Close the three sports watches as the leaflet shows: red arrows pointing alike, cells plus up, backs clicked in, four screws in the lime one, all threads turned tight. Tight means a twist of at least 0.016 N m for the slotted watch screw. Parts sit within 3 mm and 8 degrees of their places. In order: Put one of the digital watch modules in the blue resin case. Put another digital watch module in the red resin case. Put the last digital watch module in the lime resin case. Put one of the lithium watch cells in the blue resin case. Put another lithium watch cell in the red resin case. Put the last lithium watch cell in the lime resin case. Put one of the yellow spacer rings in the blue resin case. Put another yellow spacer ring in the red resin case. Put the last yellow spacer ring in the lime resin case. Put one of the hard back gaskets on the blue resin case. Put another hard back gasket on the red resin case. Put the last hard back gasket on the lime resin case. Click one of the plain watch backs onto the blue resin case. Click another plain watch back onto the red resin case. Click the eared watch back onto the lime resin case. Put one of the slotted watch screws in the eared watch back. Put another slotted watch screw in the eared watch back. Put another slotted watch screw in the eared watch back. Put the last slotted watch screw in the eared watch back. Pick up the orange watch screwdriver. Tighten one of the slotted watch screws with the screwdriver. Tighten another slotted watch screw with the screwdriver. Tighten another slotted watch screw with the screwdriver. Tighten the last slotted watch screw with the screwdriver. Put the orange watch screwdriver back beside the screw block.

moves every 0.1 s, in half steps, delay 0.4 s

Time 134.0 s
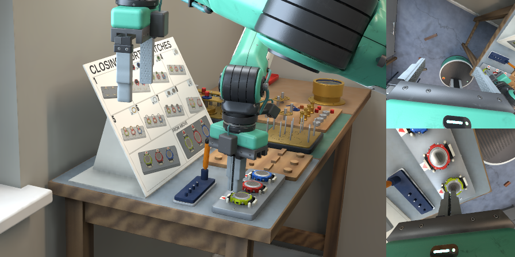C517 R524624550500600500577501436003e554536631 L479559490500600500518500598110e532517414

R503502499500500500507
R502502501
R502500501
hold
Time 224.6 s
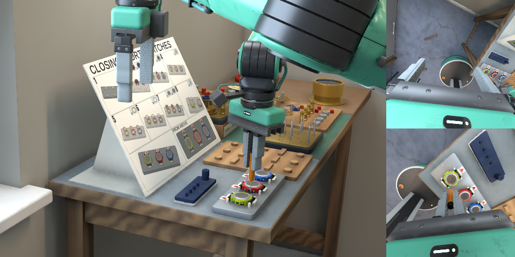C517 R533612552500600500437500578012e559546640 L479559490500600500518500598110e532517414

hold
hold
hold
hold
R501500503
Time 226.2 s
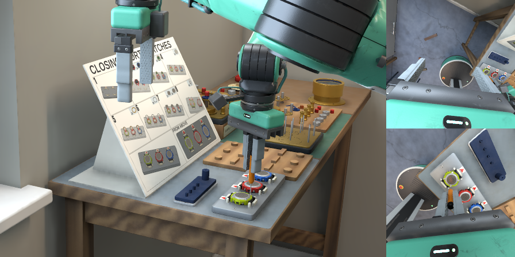C517 R533613553500600500437500578012e559547640 L479559490500600500518500598110e532517414

R502502501499610502500
R502502501499610502500
R503502499500610500500e501500503
R503502499500610500500
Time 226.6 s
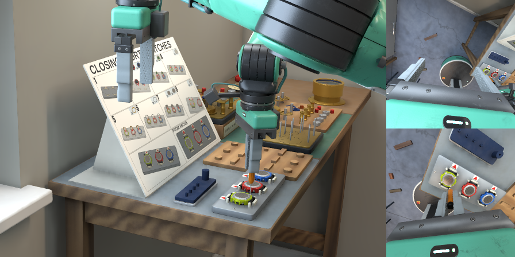C517 R533613553500600501495499600012e559546640 L480559490500600500518500598110e532517414

R503502499500610500500
R504502501499604502500
R504502501499580502500
R503502499498554499500e500498500
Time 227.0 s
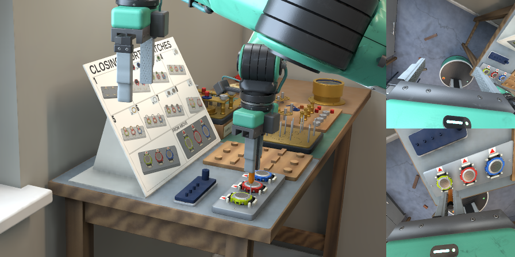C517 R533613553500600501576500565012e559546640 L480559490500600500518500598110e532517414

R503502499498540499500
R503502499500536500500
R503502499500536500500
R503502499500542500500
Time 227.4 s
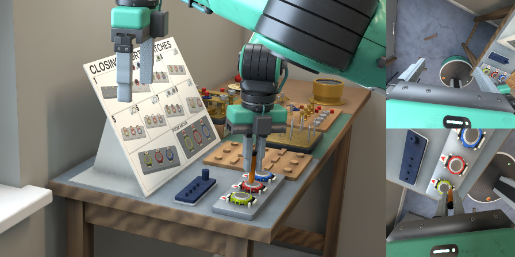C517 R533613553499600500599501515012e559546640 L480559490500600500518500598110e532517414

R503502499500568500500
R503502499500594500500
R503502499500606500500e498502499
R503500499499600502500
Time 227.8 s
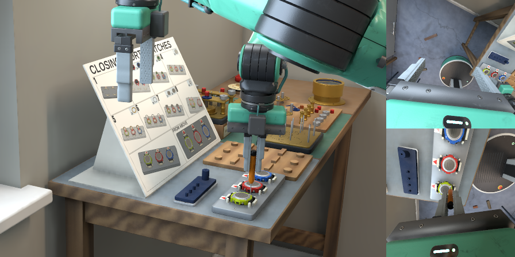C517 R533613553500600500599500483012e559545640 L480559490500600500518500598110e532517414

R503496499499560502500
R503492499500508500500
R502492501500452500500
R502496501500412500500e500500500
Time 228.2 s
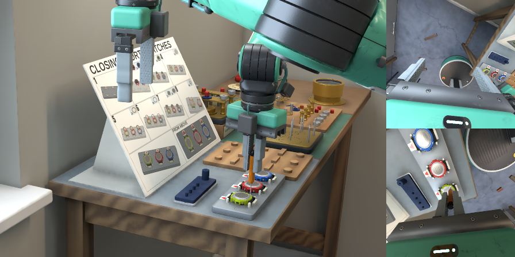C517 R533613553500600501563501422012e559545640 L479559490500600500518500598110e532517414

R502498501500396500500
R503498499500394500500
R503500499500394500500e500500500
R502498501500394500500
